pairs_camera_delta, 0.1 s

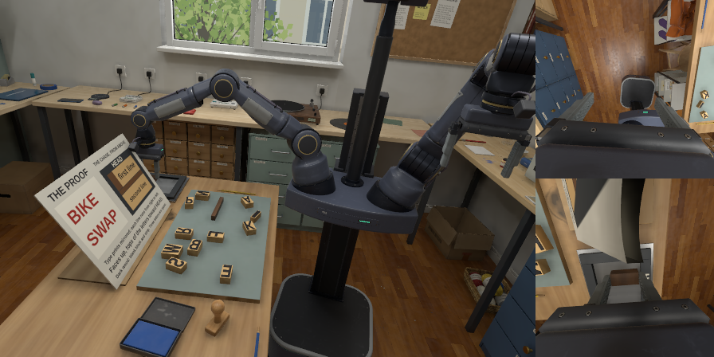R -449 -15 1235, -7 89 45, -100 -9 2, 49. L 441 -27 691, -8 89 45, -96 -20 21, 110. Base. Camera 667, 8 -89 -45

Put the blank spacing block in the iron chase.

R: position x=-10 y=+13 z=+6 rotation rx=+0.0 ry=-0.1 rz=+0.4 grip=-3 | L: position x=+0 y=+0 z=+0
